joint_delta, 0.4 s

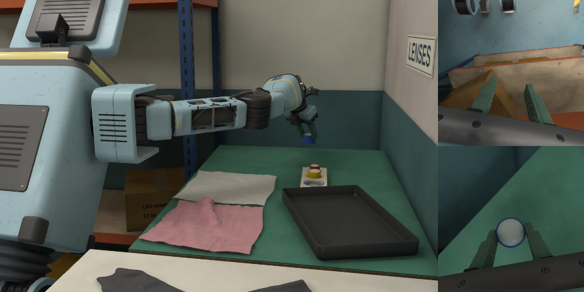R joints 123 56 -81 50 70 -69 -152, 683 -631 875, 42 -27 -86, -53 -85 0, 45. L joints 145 36 -91 127 111 -90 75, 375 117 931, -1 0 -100, 27 96 0, 45. Torso joints 294. Base. Camera -926 -759 1245, 93 27 -25, 27 -96 -2

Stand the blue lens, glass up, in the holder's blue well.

R501505501509499497503490 L502500501504501500504500 B495502489
